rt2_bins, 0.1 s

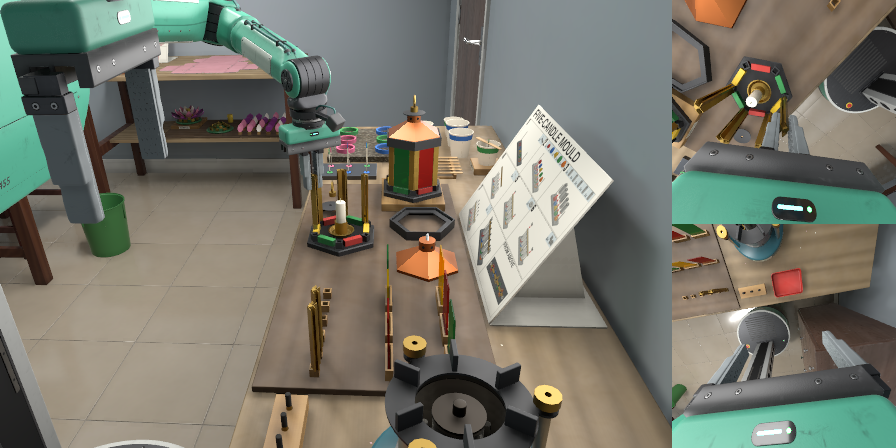R 404 -296 434, 0 0 -100, 0 -100 0, 110. L 461 342 158, 1 0 -100, -87 -49 -1, 13. Base. Camera 594 -659 575, -8 89 -45, 100 7 -3

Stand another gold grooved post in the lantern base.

0 128 128 128 128 128 128 0 128 128 128 128 128 128 255 128 128 128
